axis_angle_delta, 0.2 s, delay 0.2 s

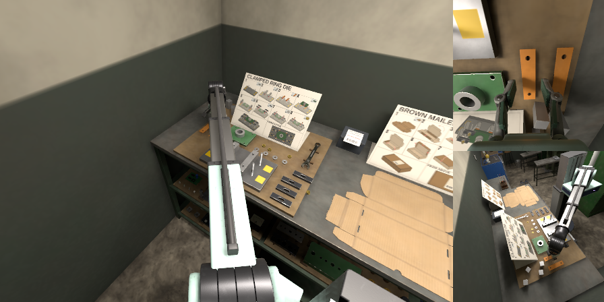R 585 -657 63, 0 1 -100, 100 -1 0, 48. Base. Camera 1 102 792, 41 -59 -70, -83 -56 0

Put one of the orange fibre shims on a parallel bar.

position: 0.1 0.0 -0.7; rotation: -0.35 -0.92 0.17 0.2
